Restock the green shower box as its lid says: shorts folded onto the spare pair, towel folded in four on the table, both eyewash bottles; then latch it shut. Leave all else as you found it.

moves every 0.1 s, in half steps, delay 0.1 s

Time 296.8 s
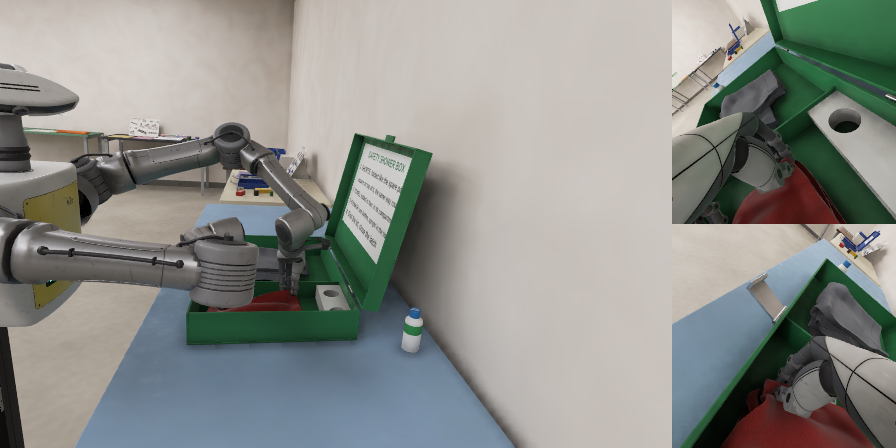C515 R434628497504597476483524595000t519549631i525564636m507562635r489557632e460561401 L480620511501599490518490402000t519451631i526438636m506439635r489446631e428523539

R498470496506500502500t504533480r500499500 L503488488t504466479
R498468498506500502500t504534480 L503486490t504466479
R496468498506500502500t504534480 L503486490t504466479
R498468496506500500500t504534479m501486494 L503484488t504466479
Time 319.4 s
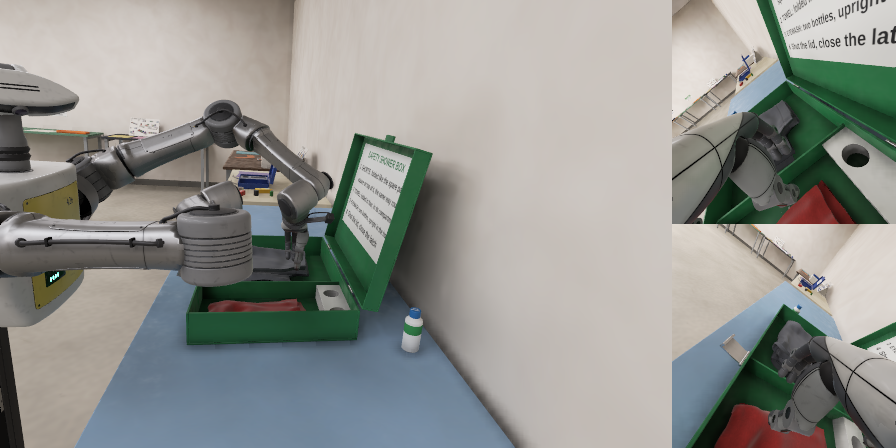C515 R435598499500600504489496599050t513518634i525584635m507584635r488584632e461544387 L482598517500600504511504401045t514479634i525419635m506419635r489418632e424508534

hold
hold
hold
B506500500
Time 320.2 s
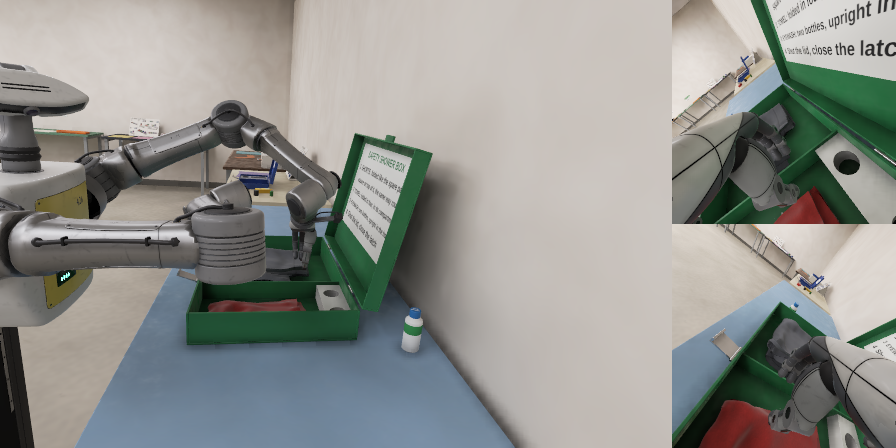C515 R442598501500600504489496599050t513518634i525584635m507584635r488584632e467545388 L490598518500600504511504401045t514479634i525419635m506419635r489418632e431509535

B524500500
B512500500
hold
hold
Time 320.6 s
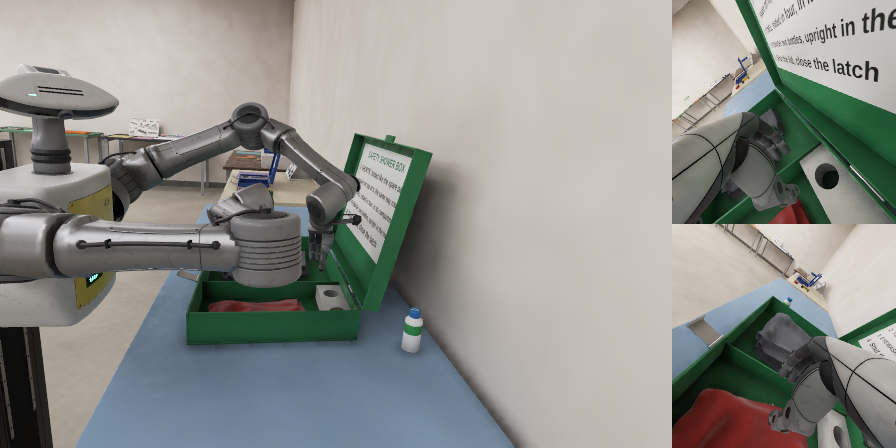C515 R451598502499600504489496599050t513518634i525584635m507584635r488584632e477544390 L499598520500600504511504401045t514479634i525419635m506419635r489418632e440508538

hold
hold
hold
hold
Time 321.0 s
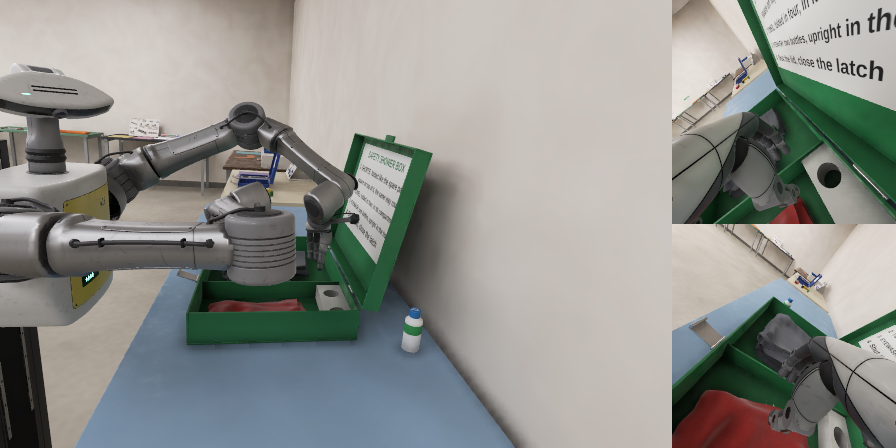C515 R451598502500600504489496599050t513518634i525584635m507584635r488584632e477544390 L498598520500600504511504401045t514479634i525419635m506419635r489418632e440509537

hold
R506488472500506500500t500499500 L475486519500504500500t500501500i500499500m500499500r500499500
R519480445498514500500i500501500m500501500r500501500 L456478541498508500500
R526474434498518500500 L449472549498510500500t500502500i500498500m500498500r500498500
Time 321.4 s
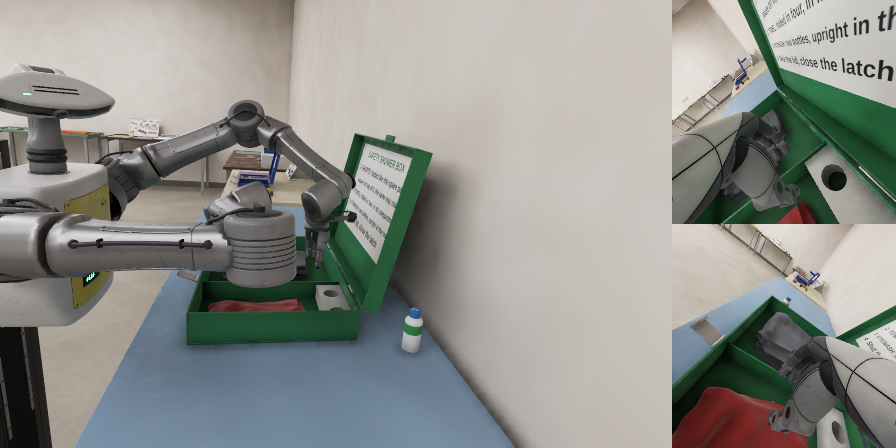C515 R452597498500600504492496600050t513518634i525584635m507584635r488584632e477544388 L495597523500600504509504400045t514480634i525418635m506418635r489417632e439507539

R528474438498518500500t500499500i500501500m500501500 L447472551498510500500r500499500
R533478442498516500500 L449474553498510500500t500502500i500498500m500498500r500498500
R537480444496516500500t500499500i500501500m500501500r500501500 L449478555498510500500
R541482448496516500500t500499500 L451480557498510502500t500502500i500498500m500498500r500498500
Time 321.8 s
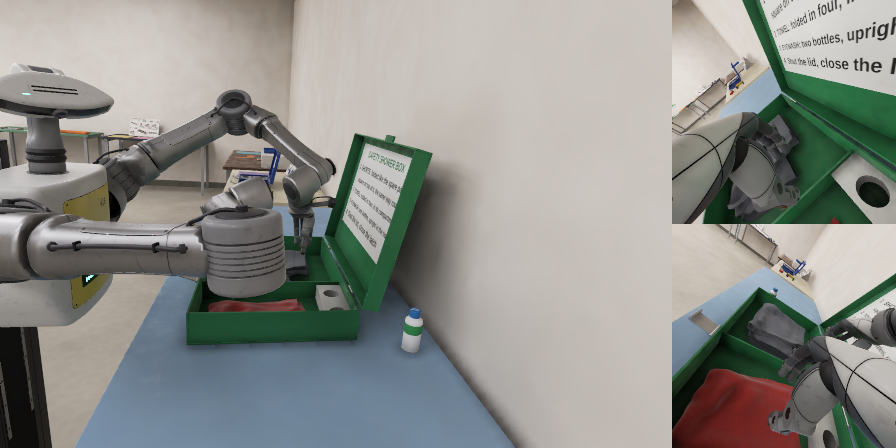C515 R459592485500600503505497600052t513517634i525585635m507585635r488585632e475541373 L485591534501600502501502400049t513482634i525416635m506416635r488416632e427501553

R541484450496516500500t500499500i500501500m500501500r500501500 L449482557498510502500i500499500m500499500
R543490453496516498500t500499500 L449484557498510502500t500502500i500498500m500498500r500498500e439488550
R544492455498518498500 L449488559500510500500m500499500
R547496455498518500500e484490461 L450490563500510500500
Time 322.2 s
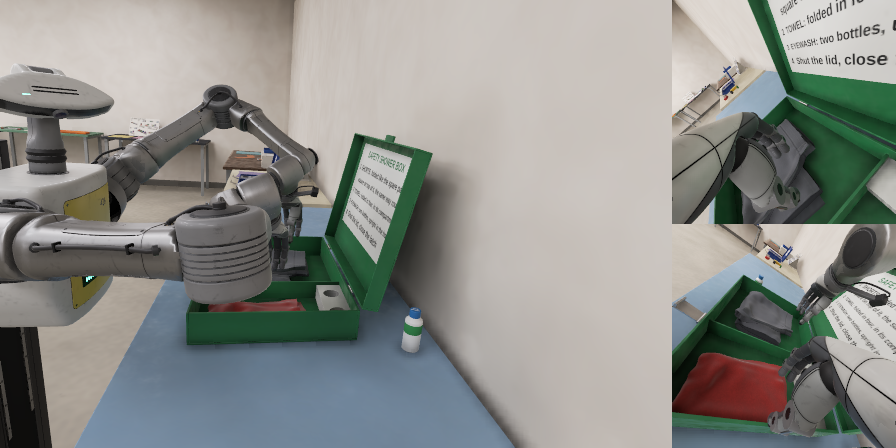C515 R467589476500600501516499599053t513516634i525586635m507586635r488586632e471538362 L475589544500600500494500400052t513483634i525415635m506415635r488414632e413497565

R554498457498518500500 L450492567500512500500t500501500
R562498458500518500500 L450492571500512502500e424528567
R568498458500518498500 L448492575500512502500
R574500460500518498500 L448494579500512500500
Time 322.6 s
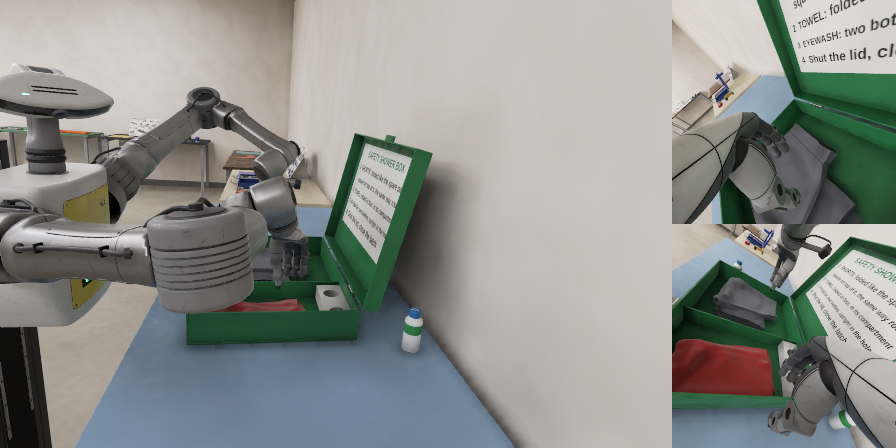C515 R481589466500600501531500595054t513516634i525586635m507586635r488586632e467536353 L464587561500600499484499401054t513484634i525414635m506414635r488413632e396499579

R576500462500518500500 L448494579502514500500
R580498465500518500500 L448496577502514500500e405548550
R582498469498518498500 L448496577502512500500
R583498477498518498500 L448496579500512500500
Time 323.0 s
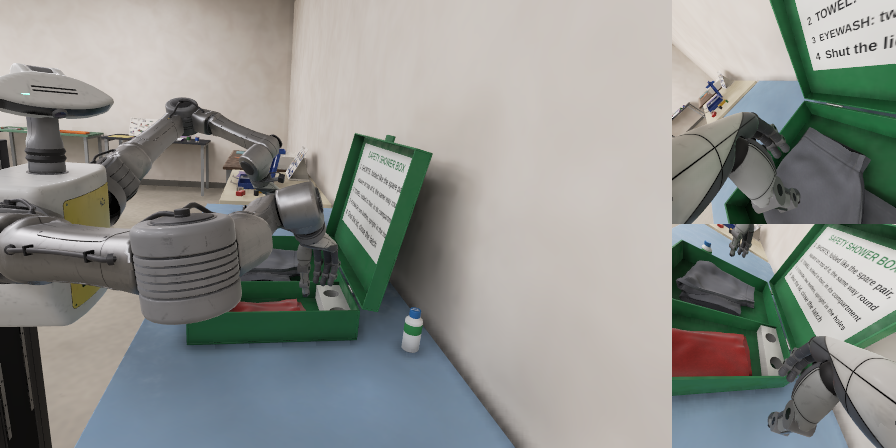C515 R498589458500600500543500590054t513516634i525586635m507586635r488586632e465537349 L453586578501600500474500404054t513484634i525414635m506414635r488413632e375508591

R581498483500518498500 L450494575500512500500
R578498492500518498500e511502523 L452496571502512500500
R576500498500516498500e516502533 L454496567502512500500
R574500506500510498500e518506539 L457496561500514500500
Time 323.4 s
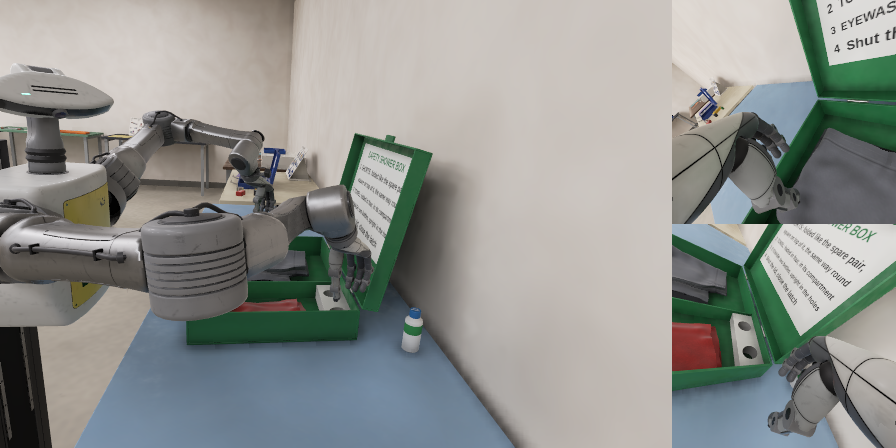C515 R516589455500600500555500584054t513516634i525586635m507586635r488586632e467538351 L443585595500600500465500406054t513484634i525414635m506414635r488413632e353519597

R575500512 L459498554500512500500
R579502515 L461498548502510500500
R581504515 L462498544502508500500
R579508515 L464500542500506500500
